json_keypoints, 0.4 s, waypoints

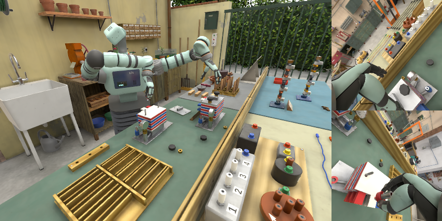R 380 82 208, -7 -31 -95, 99 10 -10, 16, tips 13 26 104, 20 55 105, 5 53 105. L 497 433 292, -14 -6 -99, -84 -52 15, 81, tips 13 10 103, 18 -89 104, 3 -90 105. Base. Camera 1250 -106 537, -85 30 -44, 34 94 -3
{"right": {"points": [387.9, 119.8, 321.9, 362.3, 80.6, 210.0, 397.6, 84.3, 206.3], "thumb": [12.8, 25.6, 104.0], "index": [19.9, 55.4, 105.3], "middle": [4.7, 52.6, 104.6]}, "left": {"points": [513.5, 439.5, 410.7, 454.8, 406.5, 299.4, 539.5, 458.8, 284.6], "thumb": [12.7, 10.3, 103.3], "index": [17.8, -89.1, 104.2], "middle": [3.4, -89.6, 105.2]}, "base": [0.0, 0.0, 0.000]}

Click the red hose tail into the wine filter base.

{"right": {"points": [353.5, 194.0, 254.6, 341.1, 161.8, 139.2, 361.6, 165.1, 137.9], "thumb": [14.7, 36.9, 100.6], "index": [18.6, 46.8, 102.7], "middle": [4.9, 50.5, 103.8]}, "left": {"points": [513.0, 439.6, 411.1, 454.4, 406.5, 299.7, 539.0, 458.8, 285.0]}, "base": [0.0, 0.1, 0.000]}
